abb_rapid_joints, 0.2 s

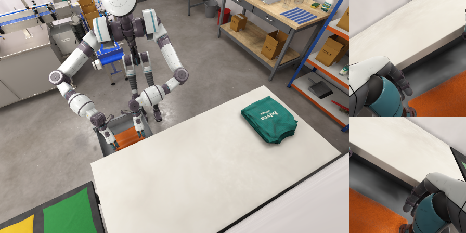R joints 81 55 -81 93 51 -40 39, 770 -290 767, -2 6 -100, 98 21 -1, 27, tips 21 35 153, 30 82 154, 6 82 155. L joints 80 19 -84 93 22 -82 92, 724 -91 765, 1 -7 -100, -97 -23 1, 26, tips 21 -35 153, 30 -81 155, 6 -81 154. Torso joints 478. Base. Camera 1588 61 2094, -58 10 -81, 24 97 -5
T_ROB_R: MoveAbsJ [81.1,55.4,-81.4,92.6,50.7,-40.1,39.4], vmax, fine, tool0;
T_ROB_R: g_MoveTo 26.5;
T_ROB_R: Set_thumb [21.4,34.7,153.0];
T_ROB_R: Set_index [30.1,81.7,154.4];
T_ROB_R: Set_middle [5.9,81.6,154.7];
T_ROB_L: MoveAbsJ [79.9,18.8,-84.1,93.0,21.6,-82.0,91.9], vmax, fine, tool0;
T_ROB_L: g_MoveTo 25.7;
T_ROB_L: Set_thumb [21.4,-34.9,153.2];
T_ROB_L: Set_index [30.1,-81.1,154.7];
T_ROB_L: Set_middle [5.6,-80.9,154.3];
Set_torso [478.1];
Set_base [0.0,0.0,0.0];

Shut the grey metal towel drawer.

T_ROB_R: MoveAbsJ [80.9,58.2,-80.6,96.6,48.5,-39.5,40.9], vmax, fine, tool0;
T_ROB_R: Set_thumb [21.3,34.8,153.0];
T_ROB_R: Set_index [30.2,81.6,154.4];
T_ROB_R: Set_middle [6.7,81.6,154.5];
T_ROB_L: MoveAbsJ [80.8,20.1,-84.2,97.4,20.7,-84.3,92.3], vmax, fine, tool0;
T_ROB_L: g_MoveTo 25.9;
T_ROB_L: Set_thumb [21.4,-34.7,153.9];
T_ROB_L: Set_index [29.3,-81.7,154.8];
T_ROB_L: Set_middle [5.5,-81.3,155.0];
